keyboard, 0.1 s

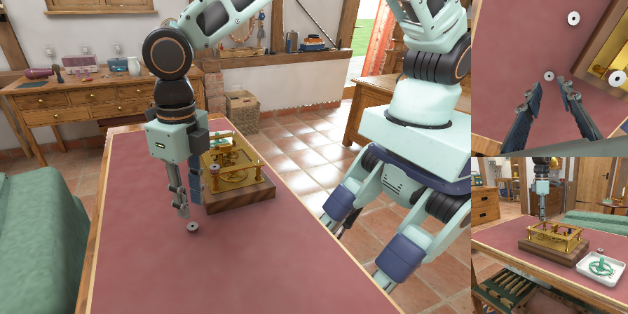R -96 331 378, 1 100 0, 46 -1 89, 34. Base. Camera 428, -1 52 86, 100 1 0

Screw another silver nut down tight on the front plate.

> f8 q12
